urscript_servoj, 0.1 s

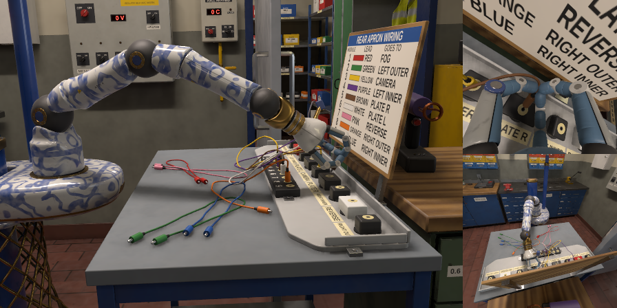R joints 21 58 5 59 56 20 18, 843 -173 940, 81 8 -57, 10 -100 0, 3, tips 0 -12 133, 5 3 133, -8 5 132. Torso joints 493. Base. Camera 520 -1242 1203, 3 97 -22, 100 -4 -3
servoj([0.3679, 1.0179, 0.0953, 1.0294, 0.9758, 0.3486, 0.3076])
rq_move(250)
set_thumb([0.000, -0.012, 0.133])
set_index([0.005, 0.003, 0.133])
set_middle([-0.008, 0.005, 0.132])
set_torso([0.493])
set_base([0.000, 0.000, 0.0000])

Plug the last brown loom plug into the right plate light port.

servoj([0.3811, 1.0405, 0.1155, 1.0235, 0.9828, 0.3375, 0.2806])
rq_move(255)
set_thumb([0.000, -0.009, 0.132])
set_index([0.001, 0.000, 0.130])
set_middle([-0.008, 0.004, 0.131])
